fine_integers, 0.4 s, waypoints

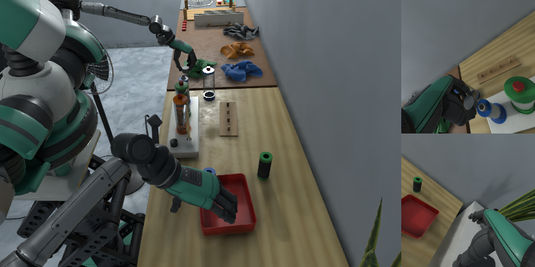R 421 -251 304, 0 0 -100, 100 0 0, 96, tips 15 -12 123, 21 106 124, 4 106 125, -13 107 122, -28 104 102. L 346 532 212, -1 0 -100, -99 -12 1, 27, tips 15 -26 124, 21 -68 126, 4 -67 125, -12 -61 122, -27 -63 109. Base. Camera 440 -583 806, -3 75 -66, 100 0 -4
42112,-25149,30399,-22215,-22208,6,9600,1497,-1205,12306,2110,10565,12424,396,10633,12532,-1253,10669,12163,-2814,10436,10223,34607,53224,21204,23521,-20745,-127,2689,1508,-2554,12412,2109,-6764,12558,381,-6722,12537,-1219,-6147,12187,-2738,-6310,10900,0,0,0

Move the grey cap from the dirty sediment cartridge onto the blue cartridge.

42119,-25123,30401,-22214,-22212,4,9600,1492,-1200,12307,2112,10562,12425,393,10631,12533,-1256,10666,12164,-2816,10434,10224,33218,51414,20630,25135,-22115,-656,1199,1536,-3314,12242,2052,-6323,12467,408,-6510,12496,-1220,-6141,12189,-2703,-6376,10903,10,-1,0
